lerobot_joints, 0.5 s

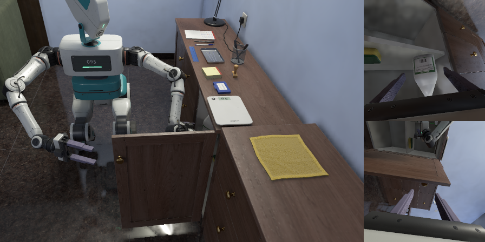R joints 88 22 -123 62 -123 -42 -50, 671 26 225, 41 91 0, 0 0 100, 70. L joints 92 44 -133 65 75 -105 146, 397 591 99, -51 72 -47, -82 -58 0, 128. Torso joints 8. Camera 1595 227 1156, -76 16 -62, 15 99 7
{"right_j1.pos": 87.6, "right_j2.pos": 22.5, "right_j3.pos": -123.3, "right_j4.pos": 61.6, "right_j5.pos": -123.2, "right_j6.pos": -42.2, "right_j7.pos": -49.7, "right_grip.pos": 55, "left_j1.pos": 91.8, "left_j2.pos": 43.9, "left_j3.pos": -132.5, "left_j4.pos": 65.0, "left_j5.pos": 74.8, "left_j6.pos": -105.0, "left_j7.pos": 146.4, "left_grip.pos": 100, "t1.pos": 7.8}

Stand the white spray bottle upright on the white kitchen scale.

{"right_j1.pos": 88.3, "right_j2.pos": 25.2, "right_j3.pos": -123.9, "right_j4.pos": 64.5, "right_j5.pos": -123.8, "right_j6.pos": -43.0, "right_j7.pos": -50.2, "right_grip.pos": 55, "left_j1.pos": 88.7, "left_j2.pos": 42.4, "left_j3.pos": -132.6, "left_j4.pos": 60.0, "left_j5.pos": 74.9, "left_j6.pos": -104.4, "left_j7.pos": 145.5, "left_grip.pos": 100, "t1.pos": 7.9}
